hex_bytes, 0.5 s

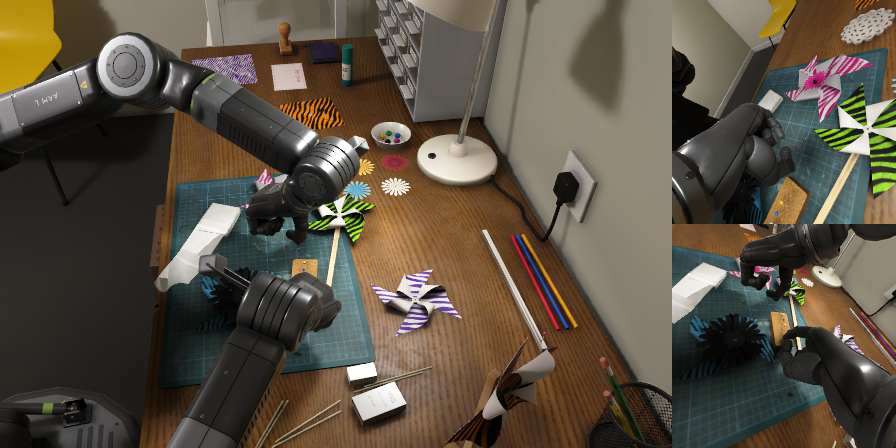R -69 683 529, -23 96 13, 49 0 87, 0, tips 33 78 94, 29 110 121, 5 40 64, -10 37 59, -22 38 55. L -89 675 706, 0 100 1, 81 1 -59, 6, tips 18 -32 107, 18 -62 108, 6 -44 74, -10 -40 66, -21 -39 60. Camera 1454, 0 68 74, 100 0 0

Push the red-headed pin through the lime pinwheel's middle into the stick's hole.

803804800800800800FFF8008008008007EB817800800800800800800800800800803808901800800800F08800800800800800800800800800800800800800800800
